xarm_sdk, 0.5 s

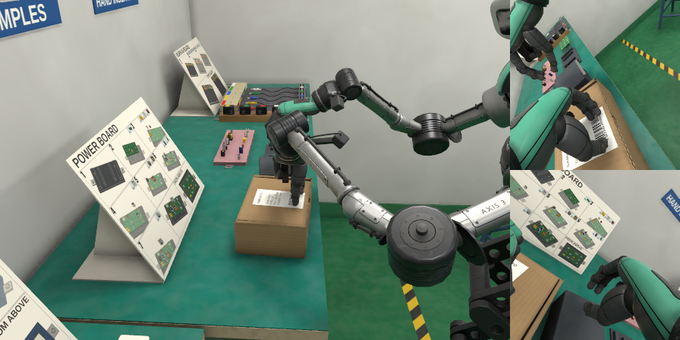R 639 -46 156, 32 6 -94, 92 22 33, 20, tips 15 29 124, 24 64 126, 6 64 125, -10 40 66, -21 39 60. L 551 97 92, 1 0 -100, -24 97 0, 36, tips 14 -20 124, 23 -72 125, 6 -71 125, -10 -40 66, -21 -39 60. Base. Camera 292 969 571, 35 -84 -42, -93 -37 -3
right.set_servo_cartesian([638.9, -46.2, 156.2, 160.7, 0.8, 103.0])
right.set_gripper_position(178)
right.move_thumb(15.2, 29.3, 124.5)
right.move_index(23.7, 64.2, 125.6)
right.move_middle(6.2, 64.4, 125.2)
right.move_ring(-10.0, 40.2, 65.8)
right.move_little(-21.4, 39.1, 59.6)
left.set_servo_cartesian([551.0, 97.2, 91.7, 179.9, 0.4, -166.0])
left.set_gripper_position(322)
left.move_thumb(13.9, -20.4, 124.1)
left.move_index(23.4, -72.2, 125.1)
left.move_middle(6.3, -71.2, 124.6)
left.move_ring(-9.9, -40.2, 66.3)
left.move_little(-21.3, -39.0, 60.0)
base.move(0.0, 0.0, 0.0)

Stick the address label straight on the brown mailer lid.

right.set_servo_cartesian([640.8, -46.1, 155.1, 160.9, 0.8, 103.0])
right.set_gripper_position(180)
right.move_thumb(15.3, 29.4, 124.5)
right.move_ring(-10.1, 40.2, 65.7)
right.move_little(-21.1, 39.1, 59.8)
left.set_servo_cartesian([548.7, 105.7, 110.0, 179.5, -0.3, -166.2])
left.move_thumb(15.9, -20.8, 124.6)
left.move_index(23.5, -73.1, 125.2)
left.move_middle(6.2, -74.1, 125.7)
left.move_ring(-10.7, -40.2, 66.3)
left.move_little(-20.9, -39.0, 60.4)
